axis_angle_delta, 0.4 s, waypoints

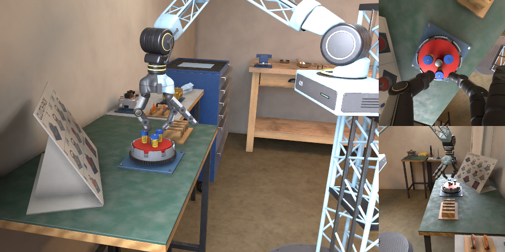R 689 27 989, 0 -1 -100, -99 -16 0, 32, tips 0 -29 175, 30 122 159, 0 26 178, -30 125 157. Base. Camera 664 1191 1353, -7 -95 -30, -100 6 3

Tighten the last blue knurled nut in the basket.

position: 0.4 1.2 -1.1; rotation: 0.00 0.00 1.00 36.2; gripper: 3.2; thumb: 0.0 0.0 0.0; index: 0.0 0.3 -0.3; middle: 0.0 0.0 0.0; ring: 0.0 -0.1 0.0
base: 0.0 0.0 0.0
